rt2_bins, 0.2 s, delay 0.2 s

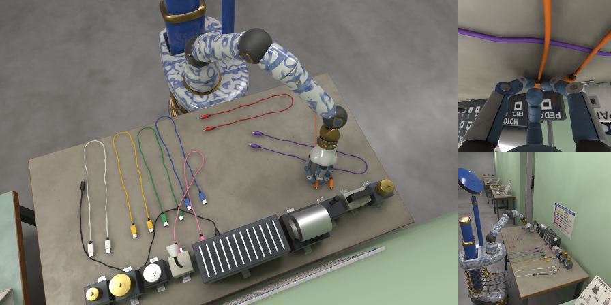R 628 241 16, 50 -24 -83, 76 59 28, 13, tips 0 -7 145, 9 14 142, 18 -10 95. Base. Camera 857 -187 1086, -37 15 -92, 33 94 2

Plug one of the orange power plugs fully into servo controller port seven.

0 125 114 148 128 128 134 254 128 128 128 128 128 128 128 128 128 128 128 128
